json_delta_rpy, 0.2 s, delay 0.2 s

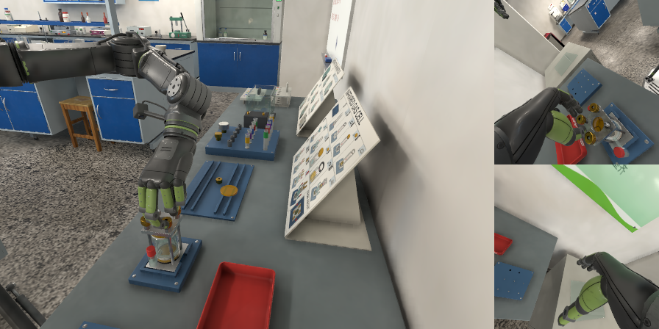R 501 -147 423, 0 0 -100, 100 0 0, 96, tips 15 -12 123, 21 106 124, 4 106 125, -13 107 122, -28 104 102. L 483 248 141, 11 -7 -99, -12 99 -9, 24, tips 15 -27 125, 24 -66 125, 6 -67 125, -10 -40 66, -22 -39 60. Base. Camera 787 -55 467, -38 79 -48, 90 44 1

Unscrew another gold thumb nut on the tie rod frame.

{"right": {"position": {"x": 0.4, "y": 0.0, "z": -0.2}}, "left": {"position": {"x": 0.5, "y": 0.0, "z": -0.6}, "rotation": {"roll": -0.1, "pitch": 0.0, "yaw": -24.1}}}
